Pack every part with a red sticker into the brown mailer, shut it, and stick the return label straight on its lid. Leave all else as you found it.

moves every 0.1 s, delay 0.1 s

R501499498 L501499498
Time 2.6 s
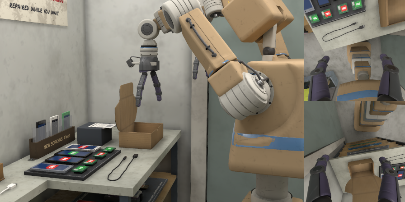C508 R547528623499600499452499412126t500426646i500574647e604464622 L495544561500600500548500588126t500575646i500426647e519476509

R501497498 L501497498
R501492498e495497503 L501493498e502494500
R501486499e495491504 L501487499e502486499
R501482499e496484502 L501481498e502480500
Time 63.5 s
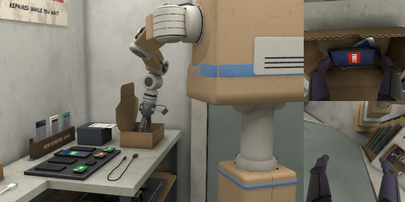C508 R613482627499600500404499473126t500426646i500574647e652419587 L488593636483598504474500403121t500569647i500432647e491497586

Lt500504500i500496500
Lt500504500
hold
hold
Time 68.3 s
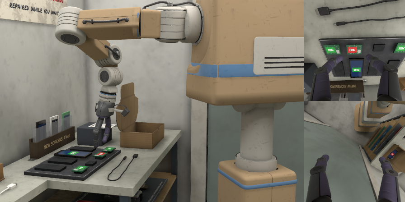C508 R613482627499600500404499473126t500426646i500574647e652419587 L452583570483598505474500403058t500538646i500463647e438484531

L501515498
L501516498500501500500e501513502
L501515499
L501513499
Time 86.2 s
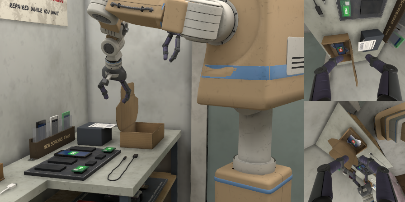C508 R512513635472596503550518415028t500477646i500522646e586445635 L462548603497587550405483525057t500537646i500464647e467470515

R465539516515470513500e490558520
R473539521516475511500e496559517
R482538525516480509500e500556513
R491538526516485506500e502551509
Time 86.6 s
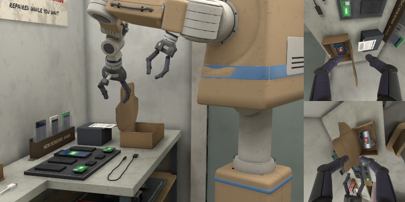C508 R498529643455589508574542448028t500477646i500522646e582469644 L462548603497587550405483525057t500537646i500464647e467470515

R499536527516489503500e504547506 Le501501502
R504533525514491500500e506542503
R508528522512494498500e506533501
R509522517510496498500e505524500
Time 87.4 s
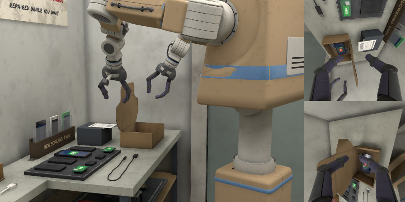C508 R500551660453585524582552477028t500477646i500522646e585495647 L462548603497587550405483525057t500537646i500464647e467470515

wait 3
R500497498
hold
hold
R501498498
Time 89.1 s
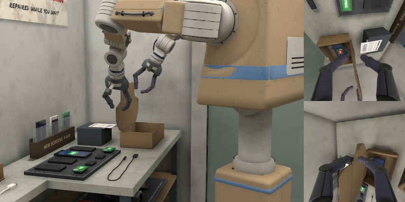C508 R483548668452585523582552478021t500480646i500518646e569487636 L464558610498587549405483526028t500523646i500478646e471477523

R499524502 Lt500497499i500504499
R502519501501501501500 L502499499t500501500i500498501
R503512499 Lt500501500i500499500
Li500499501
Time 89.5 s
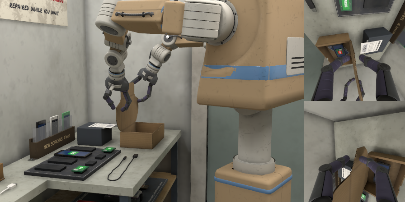C508 R480557670452585523582553478024t500480646i500520646e563491630 L464559610497587549405483526022t500520645i500481646e471478523

R504499497 Lt500500501
R504498497
hold
L501498498
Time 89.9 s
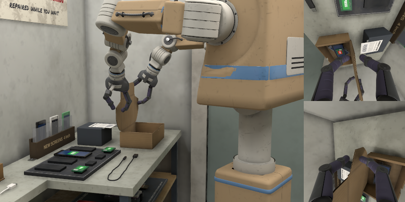C508 R480559670452584524582553478024t500480646i500520646e564492630 L464559610497587549405483526024t500521646i500480647e471478523

Rt500505500i500496500 Lt500494500i500505500
hold
Rt500506500i500496500 Lt500494500i500505500
Rt500506500i500496500 Lt500494500i500505500
Rt500505500i500496500 Lt500494500i500505500
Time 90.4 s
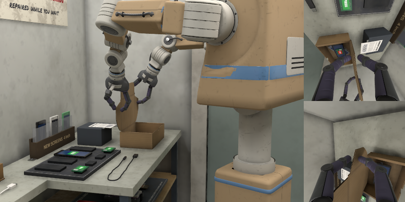C508 R480559670452584524582553478017t500484646i500517646e563492630 L464559610497587549405483526015t500516646i500484647e471478523

Rt500506500i500495500 Lt500494500i500505500
Rt500505500i500495500 Lt500494500i500505500
Rt500505500i500495500 Lt500495500i500505500
Rt500502499i500497499 Lt500500499i500506500
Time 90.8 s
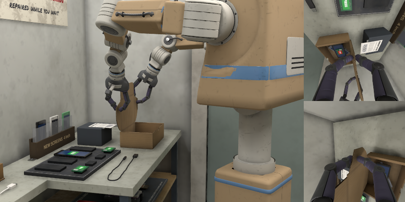C508 R480559670452584524582553477006t500491646i500514647e563492630 L464559610497587549405483526003t500509647i500489647e471478523

Rt500506497i500491496 Lt500496497i500506497
Rt500509495i500485493 Lt500491496i500512494
Rt500510495i500484493 Lt500487494i500515492
Rt500510495i500484493
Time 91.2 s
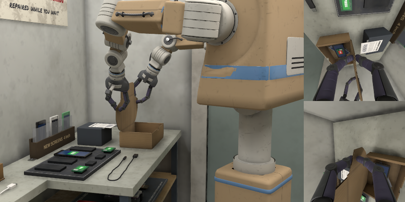C508 R480559670452584524582553477002t500493646i500512646e563492630 L464559610498587549405483526000t500508646i500492647e471478523

Li500516492
hold
Lt500489495e498513500
Le498521500
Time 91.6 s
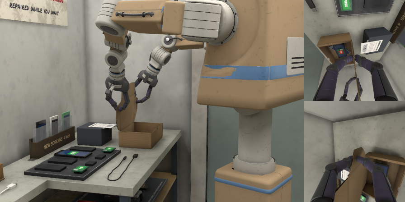C508 R480559670452585524582553477001t500494645i500511646e563492630 L464559610498587549405483526000t500506646i500492647e471478523

Le500521500
Le501519502
Le502519501
Le503519501
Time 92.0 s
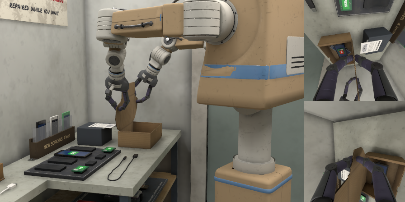C508 R480559670452584524582553478000t500494645i500511646e563492630 L464559610498587549405483526000t500506646i500492646e470486522

R504497497500501501500 L502498498500498499500e504516502
R505498497498505502500 L504499497500495497500e504512503
R507499496495509502500 L505500498500491496500
R508499495493513503500 L507500498500487494500
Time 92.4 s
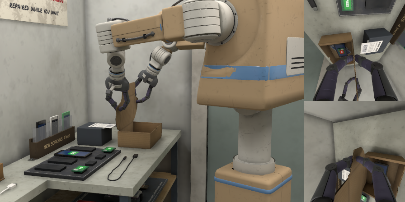C508 R481559670452584524581553474000t500494645i500511646e565492632 L464559610498587549404485523000t500506646i500492646e470492522

R508498494492515504500 L508498498500484493500
R508498494491516505500 L508498498500483492500
R508499493491517505500 L509499499500483492500
R507499492492516505500 L508499500500483493500
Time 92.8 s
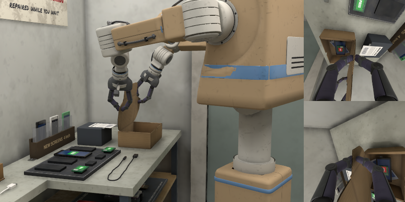C508 R483559669453585525570553452000t500494645i500510646e568495635 L467559610496588548400494501000t500506646i500492646e471495522

R506499492491516504500 L508499501501483493500
R505498491491516504500 L509499501501484492500
R504498490491516505500 L509498502501484492500
R504499490492515505500i500488495 L509498503501483493500
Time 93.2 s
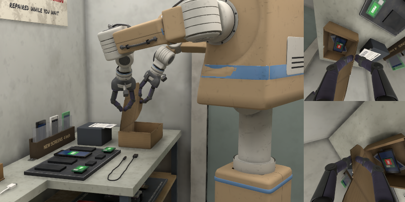C508 R486559668454585527552550430001t500492646i500509646e571498637 L469559610493588547403505476000t500506646i500492646e472497523

R504499489492516505500 L510498504502483493500
R504499489491516505500 L510499504502483493500
R504499489491516505500 L510499503503483493500
R504500488492516505500 L509499503503483494500
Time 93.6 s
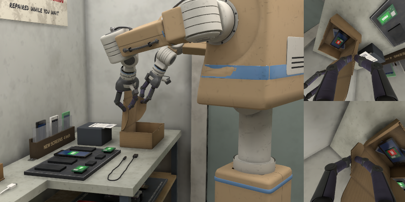C508 R488559666455585528530544415000t500492646i500507645e573501638 L472559611490588546413515453000t500506646i500492646e474498525

R504500488492515505500t500512494i500491496 L509499504503484494500
R504500488492515505500 L509500504503484494500
R504500489492516504500 L509500504503484494500
R503500489492516504500 L509500504504484494500
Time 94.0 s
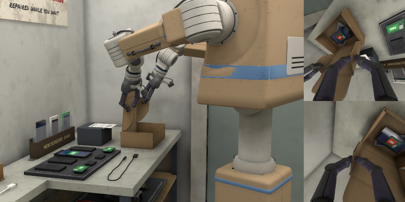C508 R489560663455585529505534406000t500492646i500507645e575505638 L475560612486588546429524434000t500506646i500492647e477501527

R502500489492516505500 L508501505504484493500
R501501488491516505500 L508500505504483493500
R502501488492516506500 L508501504504484495500
R504503488493514507500 L510503504506485497500
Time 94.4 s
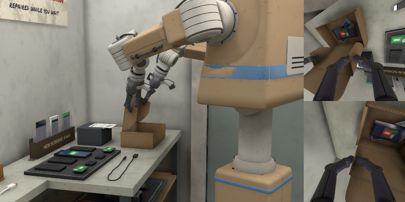C508 R490560660456585530483525405000t500492646i500507645e575508636 L477560614484587547446532422000t500506645i500491647e480503529

R508506489494510508500 L513505502507489502500t500491496i500518491
R513510490497505510500 L517510498506495510500
R516515491500500512500 L519513496506499515500
R516517492501497513500 L519515495506501517500
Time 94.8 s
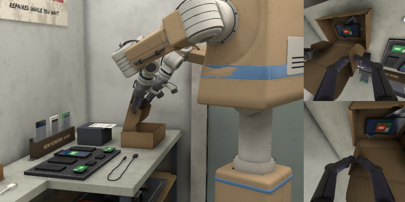C508 R494562657451581531462512408000t500492646i500507645e582516637 L482563615471582550461538416000t500506645i500491647e483509529

R515519492501496513500 L517517495506502518500
R512519493502496513500 L515518495505502518500
R510519494503495513500 L512517494504502518500
R509518495504495513500 L510516494504503518500
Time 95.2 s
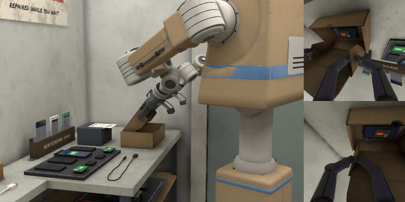C508 R500569656436570531463507407000t500493645i500508645e601526640 L488570613452568556451532419000t500506645i500491647e485515528

R509518495504496513500 L509516495504503517500
R507515496504497511500 L506513496503502514500
R504511497504497508500 L504509496502501511500
R502505497
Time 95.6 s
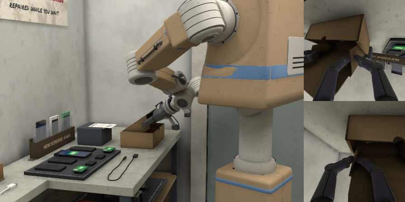C508 R503576656423556531466506406000t500493645i500508645e614532638 L491576612439552560442523422000t500506645i500491647e490515531

R501502496501499501500 L501500499
R500501496 Lt500491497i500519490
hold
hold
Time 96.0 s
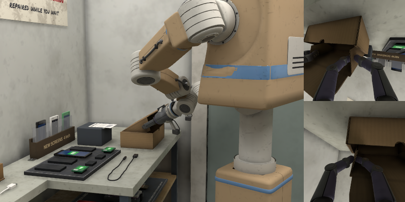C508 R503577656421553531467506406000t500493645i500508645e616533637 L491578611436548560441521422000t500506645i500491647e492516532

Rt500507497i500494498
Rt500501500i500499500
Rt500498500i500502500
Rt500496500i500504500
Rt500492499i500509500
Rt500481499i500519501
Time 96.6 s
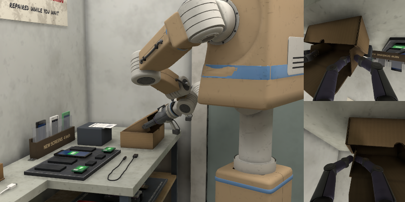C508 R504577656421553531467506406002t500490646i500509646e616533637 L491577611436548560441521422000t500506646i500491647e493516532

Rt500479499
Rt500482499
Rt500496500
Rt500503501i500502500
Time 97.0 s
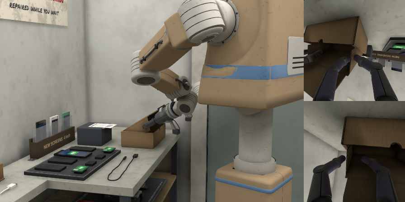C508 R503578655421553531468506406043t500467645i500526647e616533637 L491577611437548560441521422000t500506646i500491647e493516533

Rt500505501
Ri500501500
hold
Rt500501500
R501497498
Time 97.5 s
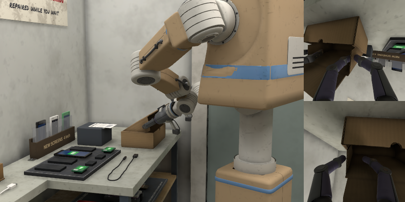C508 R503578655421553531468506406042t500470646i500529647e616533637 L491577611437548561441521422000t500506646i500491647e493516533

R502497498
R506495496
R513490493
R520486490
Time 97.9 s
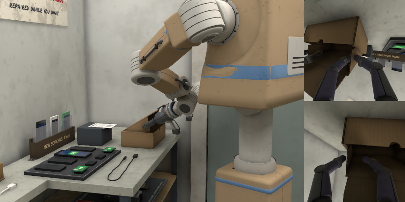C508 R504577655421553531468506406042t500471646i500529647e617532637 L491577611437548561441521422000t500505646i500491647e493516533

R522484484
R524482476
R525480467
R523477460499500500500
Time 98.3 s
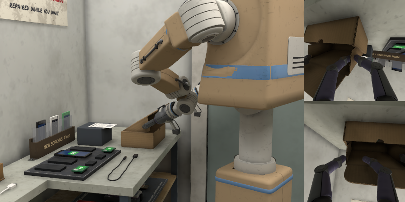C508 R512571650421553531468506406042t500471646i500529647e626530639 L491577611437548560441521422000t500506646i500491647e493515533

R515474459498498498500 Lt500493497i500520489
R502473462496496497500
R487473471495495496500e461478521
R477476480495495494500e442468525
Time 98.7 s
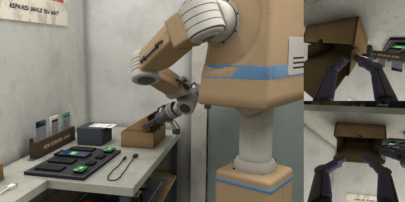C508 R520560632421555527470504405042t500471646i500529647e629529639 L491577611437548560441521422000t500506646i500491647e493515533

R474487489496496494500
R473500493
R479508495
R488510496
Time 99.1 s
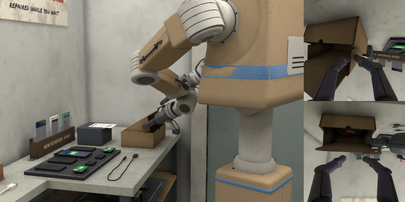C508 R510555626423561520475500403042t500471646i500529647e610522645 L491577611437548561441521422000t500506646i500491647e493515533

R495507497
hold
R500499498
R500499498
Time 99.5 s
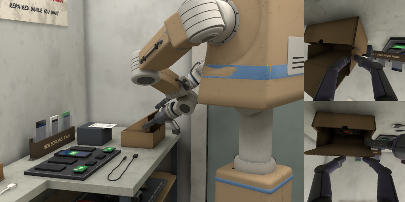C508 R506559626424561520475500403042t500471646i500529647e608524643 L491577611437548560441521422000t500506646i500491647e493515533

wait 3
Lt500496499i500513494
Lt500499500i500502499
Lt500502500i500498500
Lt500504500i500496500
Lt500509499i500494499
